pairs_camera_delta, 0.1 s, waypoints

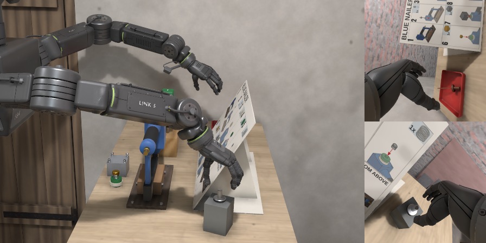R 95 148 1148, -2 94 35, 100 4 -5, 49, tips 13 8 105, 18 69 105, 4 70 105, -10 70 102, -23 72 92. L 92 -116 1711, 31 72 63, -79 -18 59, 76, tips 12 5 104, 18 -84 105, 3 -84 105, -10 -84 102, -24 -84 88. Base. Camera 1463, 2 -94 -34

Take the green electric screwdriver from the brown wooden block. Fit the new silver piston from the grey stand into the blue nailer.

R: position x=+1 y=+1 z=-1 rotation rx=-0.3 ry=+0.0 rz=+0.2 grip=+1 thumb thumb_x=+0 thumb_y=+0 thumb_z=+0 index index_x=+0 index_y=+0 index_z=+0 middle middle_x=+0 middle_y=+0 middle_z=+1 ring ring_x=+0 ring_y=+0 ring_z=+0 little little_x=+0 little_y=+0 little_z=+0 | L: position x=-28 y=-15 z=-33 rotation rx=-5.5 ry=-7.8 rz=+0.2 grip=+1 thumb thumb_x=+0 thumb_y=+0 thumb_z=+0 index index_x=+0 index_y=+0 index_z=+0 middle middle_x=+0 middle_y=+0 middle_z=+0 little little_x=+0 little_y=+0 little_z=+0 | base forward=+0 left=+0 turn_left=+0.0
